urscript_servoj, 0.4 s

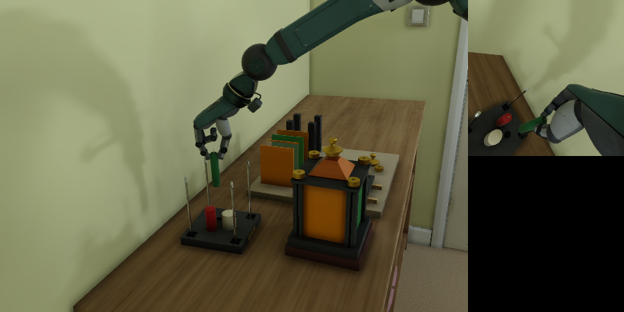R joints 16 51 69 22 -8, 761 -189 976, -1 -9 -100, 99 -16 0, 6, tips 16 32 124, 16 61 126, 6 45 63. Torso joints 662. Base. Camera 750 738 1353, -4 -92 -38, -100 6 -6
servoj([0.2769, 0.8886, 1.2099, 0.3896, -0.1465])
rq_move(240)
set_thumb([0.016, 0.032, 0.124])
set_index([0.016, 0.061, 0.126])
set_middle([0.006, 0.045, 0.063])
set_torso([0.662])
set_base([0.000, 0.000, 0.0000])

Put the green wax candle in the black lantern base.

servoj([0.2786, 0.9531, 1.1997, 0.3349, -0.1478])
rq_move(255)
set_thumb([0.016, 0.042, 0.122])
set_index([0.017, 0.051, 0.122])
set_middle([0.006, 0.045, 0.064])
set_base([0.000, 0.000, -0.0005])
